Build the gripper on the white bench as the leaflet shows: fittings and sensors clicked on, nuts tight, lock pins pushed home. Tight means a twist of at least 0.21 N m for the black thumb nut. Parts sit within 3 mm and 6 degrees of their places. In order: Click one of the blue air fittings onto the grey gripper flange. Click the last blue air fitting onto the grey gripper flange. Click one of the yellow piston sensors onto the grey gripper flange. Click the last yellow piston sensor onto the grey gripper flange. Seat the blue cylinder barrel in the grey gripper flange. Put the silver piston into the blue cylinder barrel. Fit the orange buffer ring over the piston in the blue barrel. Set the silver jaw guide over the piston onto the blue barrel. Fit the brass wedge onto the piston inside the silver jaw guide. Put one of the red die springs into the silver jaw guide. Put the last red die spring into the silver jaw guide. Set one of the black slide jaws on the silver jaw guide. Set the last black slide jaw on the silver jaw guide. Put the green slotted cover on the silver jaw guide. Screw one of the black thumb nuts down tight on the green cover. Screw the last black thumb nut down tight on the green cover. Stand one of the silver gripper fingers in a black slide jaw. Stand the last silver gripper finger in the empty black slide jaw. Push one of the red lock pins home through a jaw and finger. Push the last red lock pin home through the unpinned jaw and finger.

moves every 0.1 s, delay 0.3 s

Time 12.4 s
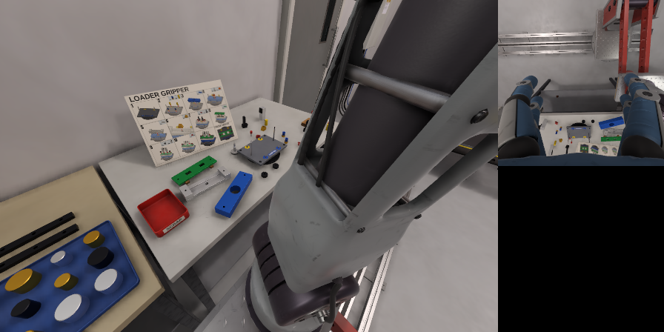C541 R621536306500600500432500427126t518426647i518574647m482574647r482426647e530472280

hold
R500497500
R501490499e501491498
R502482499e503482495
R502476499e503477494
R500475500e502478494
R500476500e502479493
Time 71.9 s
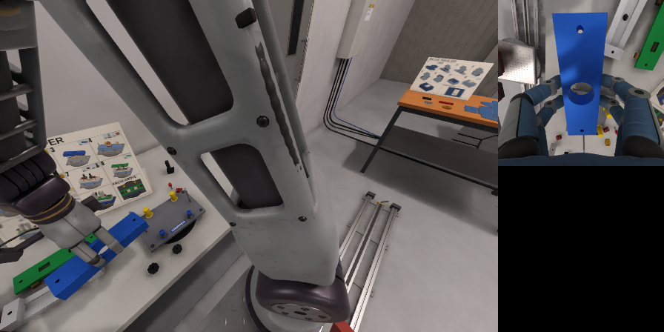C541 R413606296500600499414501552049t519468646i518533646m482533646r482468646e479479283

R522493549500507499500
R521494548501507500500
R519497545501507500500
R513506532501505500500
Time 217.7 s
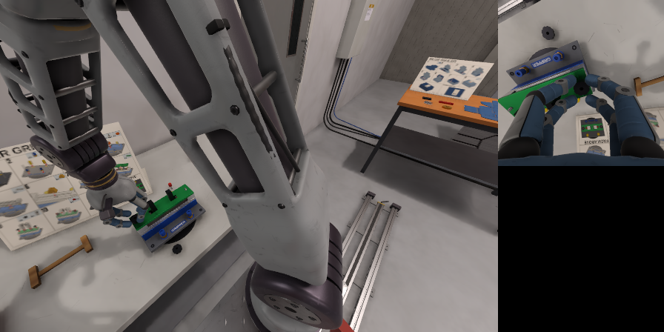C541 R415611318498600503418500443012t518486647i518514647m482514647r482486646e478480293

R500500500501438498500
R500500500501438498500
R500500500501438498500
R500501500502442498500t500502500i500498500m500498500r500501500
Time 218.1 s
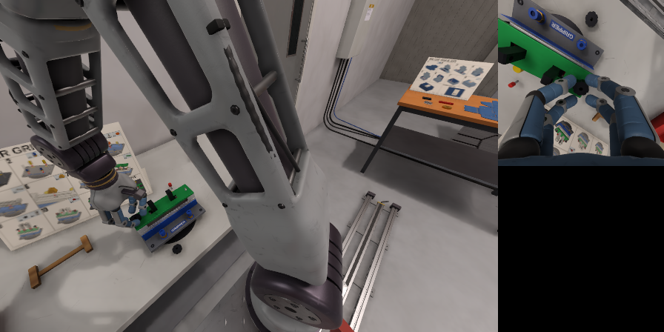C541 R415611318498600503493503400012t518486647i518514647m482514647r482486646e478480293

R500505500501462499500t500505500i500494500m500495500r500504500
R500509500t500505500m500495500
R500508500t500505500i500494500m500495500r500505500
R500503500500504500500t500505500i500494500m500494500r500502500
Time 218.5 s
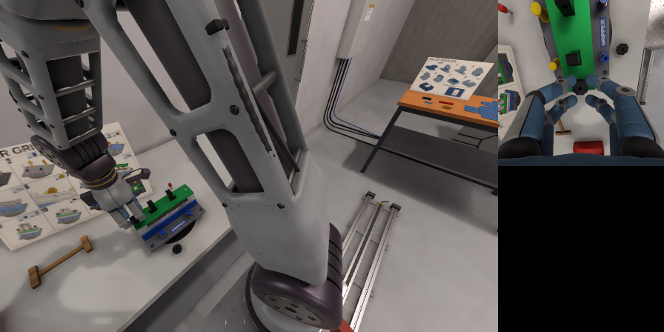C541 R415611318498600503572503431012t518486647i518514647m482514647r482486646e478480293

R500500500500525501500t500505500m500494500r500499500
R500500500499548502500t500507497i500490496m500490496r500510496
R500500500499560502500t500521488i500471482m500471482r500530484
R500500500498562502500t500532477i500457465m500458466r500544468
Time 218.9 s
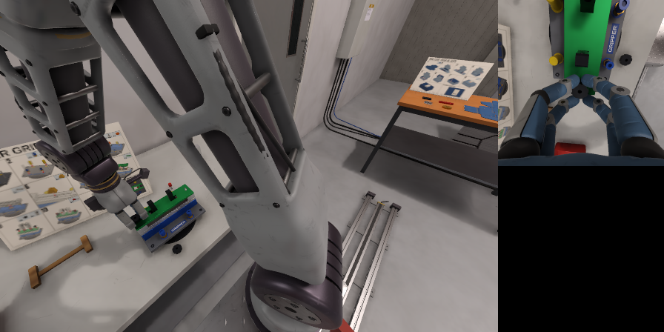C541 R415614318498600503580503440000t518492647i518508647m482509647r482489647e476481293

R501500500498562502500t500534475i500455460m500457462r500544464
R502499500499562502500i500459463m500459464r500540466
R502499500499562501500i500459464r500539467
R502499500498563502500
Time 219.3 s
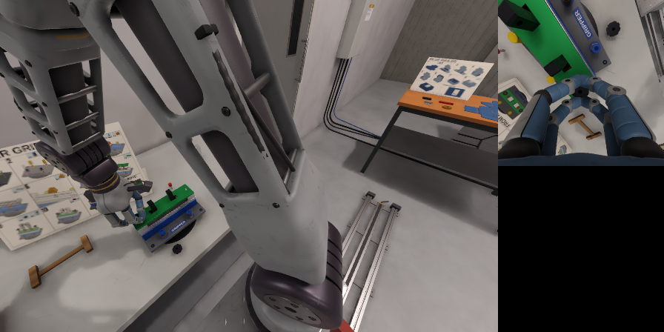C541 R415614318498600503515503401000t519496646i518501645m482502645r482497644e476481293

R502499500498563502500
R503499500498562502500
R502499500498562501500
R502499499498562501500
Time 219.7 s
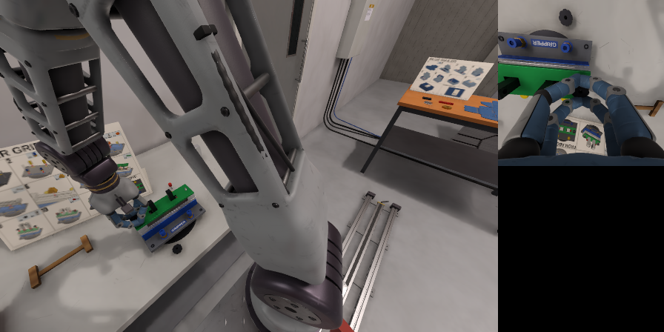C541 R415614318498600503432501427000t520496646i518502645m482503645r482498644e476481293

R502499499499563502500
R503499499499563502500t498531477
R502499499498562502500
R502499499498562502500
